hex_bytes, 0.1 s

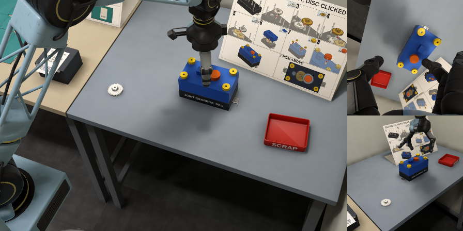R 24 1090 994, 0 100 -1, -5 1 100, 93, tips 0 -65 176, 30 119 162, 0 51 178, -30 119 162. Base. Camera 1291, -5 80 59, 100 6 0

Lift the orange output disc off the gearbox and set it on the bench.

7DA8817ED8007F893482D80081D8008008008008007D3800800800800800800800
